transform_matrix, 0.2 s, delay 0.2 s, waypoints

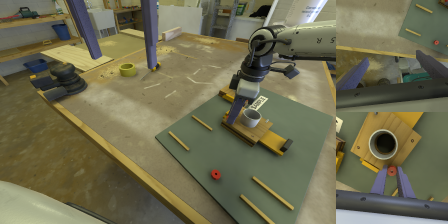R 547 -79 945, 0 0 -100, -99 11 0, 25. L 384 214 1190, 0 0 -100, 0 -100 0, 128. Base. Camera 147 27 1300, 68 24 -69, 33 -94 0
right matrix: -0.109 -0.994 0.000 0.547 -0.994 0.109 0.002 -0.079 -0.002 0.000 -1.000 0.945; gripper: 0.025
left matrix: 1.000 0.000 0.000 0.384 0.000 -1.000 0.000 0.214 0.000 0.000 -1.000 1.190; gripper: 0.128
base: 0.000 0.000 0.000

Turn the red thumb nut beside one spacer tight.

right matrix: 0.302 -0.953 -0.001 0.548 -0.953 -0.302 0.003 -0.079 -0.003 0.000 -1.000 0.945; gripper: 0.033
left matrix: 1.000 0.000 0.000 0.385 0.000 -1.000 0.000 0.215 0.000 0.000 -1.000 1.190
base: 0.000 0.000 0.001
